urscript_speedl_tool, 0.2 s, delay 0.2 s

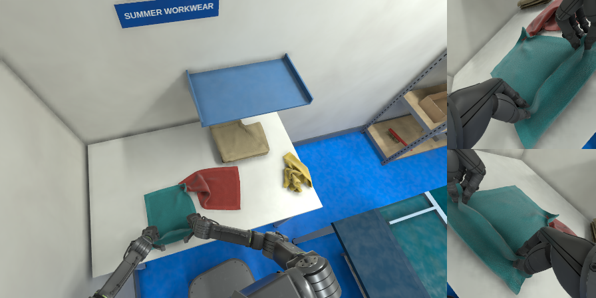R -89 1184 193, -3 98 -22, -47 17 86, 0, tips 12 31 105, 18 42 105, 3 43 105, -11 40 102, -24 41 92. L -251 1184 142, 9 98 -17, 11 -17 -98, 0, tips 13 -32 106, 19 -41 105, 3 -41 106, -11 -40 102, -24 -41 92. Base. Camera 1214, 5 88 47, 100 -6 0

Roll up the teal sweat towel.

speedl(in_tool([-0.003, 0.018, 0.002, -0.07, -0.01, 0.02]), a=5) # right
rq_move(111) # right
set_thumb([0.002, -0.019, -0.003]) # right
set_index([-0.006, 0.019, -0.009]) # right
set_middle([0.002, 0.011, -0.002]) # right
set_ring([0.000, 0.009, -0.002]) # right
set_little([0.001, 0.014, -0.002]) # right
speedl(in_tool([-0.003, -0.017, -0.001, 0.05, 0.00, -0.02]), a=5) # left
rq_move(111) # left
set_thumb([-0.001, 0.019, 0.000]) # left
set_index([-0.002, -0.012, 0.000]) # left
set_middle([0.001, -0.022, -0.003]) # left
set_ring([0.002, -0.011, -0.004]) # left
set_little([0.002, -0.009, -0.001]) # left
set_base([0.000, 0.000, 0.00])
